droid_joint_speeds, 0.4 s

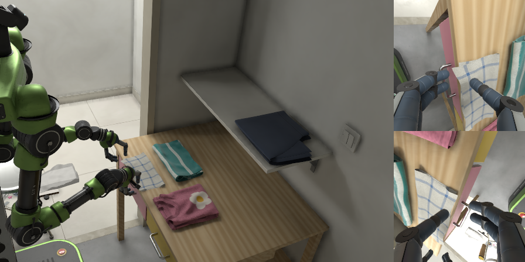R joints -18 -21 120 19 -30 164, 467 -56 787, 43 28 -86, -78 -36 -51, 34, tips 0 -26 146, 12 25 147, -12 25 147. L joints -5 -22 123 12 -35 167, 479 163 791, 44 -10 -89, 87 -20 45, 34, tips 0 26 145, 12 -25 146, -12 -25 147. Torso joints 547. Base. Camera -46 -1356 2104, 43 69 -58, 88 -46 10

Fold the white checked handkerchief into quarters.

[-0.08, -0.17, -0.01, 0.08, 0.33, -0.10, 0.73, 0.000, 0.000, 0.000, 0.000, 0.000, 0.000, 0.000, 0.000, 0.000, 0.05, 0.13, 0.02, 0.13, -0.25, -0.27, 0.76, 0.000, -0.002, 0.000, 0.000, 0.000, 0.003, 0.000, 0.002, 0.000, 0.000, 0.000, 0.000, 0.000]
